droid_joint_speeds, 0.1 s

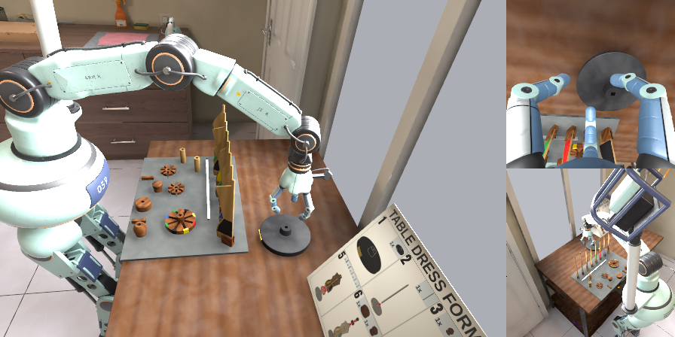R joints 6 64 52 1 58 102, 660 -75 73, 0 0 -100, -32 -95 0, 67, tips 0 -43 146, 36 21 146, -35 20 146. Torso joints 306. Base. Camera 498 -735 717, 5 79 -61, 100 -1 7

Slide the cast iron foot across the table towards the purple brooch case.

[-0.08, 0.02, -0.05, 0.00, 0.03, 0.01, 0.52, 0.000, 0.000, 0.000, 0.000, 0.000, 0.000, 0.000, 0.000, 0.000, 0.000, 0.000, 0.000, 0.00]
